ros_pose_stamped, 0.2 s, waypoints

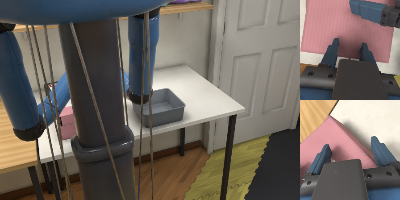R 519 -41 870, 20 76 -61, 76 -52 -40, 91. L 396 -14 917, 34 0 -94, -2 -100 0, 49. Base. Camera -826 118 1584, 82 -31 -48, -37 -93 -3
right_pose: {position: {x: 0.5194, y: -0.0410, z: 0.8698}, orientation: {x: -0.830, y: -0.345, z: -0.266, w: 0.349}}
right_gripper: {position: 0.0906}
left_pose: {position: {x: 0.3957, y: -0.0140, z: 0.9167}, orientation: {x: 0.985, y: -0.008, z: 0.175, w: 0.000}}
left_gripper: {position: 0.0488}
base: {forward: 0.0000, left: 0.0000, turn_left: 0.000}

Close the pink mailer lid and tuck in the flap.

right_pose: {position: {x: 0.5186, y: -0.0410, z: 0.8672}, orientation: {x: -0.830, y: -0.349, z: -0.265, w: 0.345}}
right_gripper: {position: 0.0905}
left_pose: {position: {x: 0.3938, y: -0.0143, z: 0.9115}, orientation: {x: 0.985, y: -0.008, z: 0.175, w: 0.000}}
base: {forward: 0.0000, left: -0.0001, turn_left: 0.000}
